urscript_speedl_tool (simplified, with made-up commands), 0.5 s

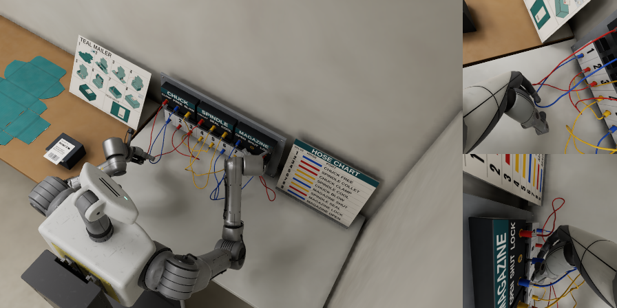R 183 1514 971, -29 40 87, 37 88 -28, 1, tips 18 38 122, 20 62 124, 7 49 68, -11 46 60. L -212 1585 980, 84 54 3, 48 -71 -52, 12, tips 16 -31 122, 18 -71 124, 7 -47 80, -11 -43 72. Base. Camera 1715, 7 84 54, 100 -8 0

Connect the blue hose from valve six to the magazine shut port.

right: speedl(in_tool([0.025, -0.003, 0.019, -0.04, -0.01, 0.05]), a=5)
right: rq_move(254)
right: set_thumb([0.003, 0.019, -0.010])
right: set_index([0.003, -0.017, -0.013])
right: set_middle([0.000, 0.000, 0.000])
right: set_ring([0.000, 0.002, -0.001])
left: speedl(in_tool([0.000, 0.000, 0.000, 0.00, 0.00, 0.00]), a=5)
left: rq_move(226)
left: set_thumb([0.000, 0.000, 0.000])
left: set_index([0.000, 0.000, 0.000])
left: set_middle([0.000, 0.000, 0.000])
left: set_ring([0.000, 0.000, 0.000])
set_base([-0.001, 0.000, 0.000])
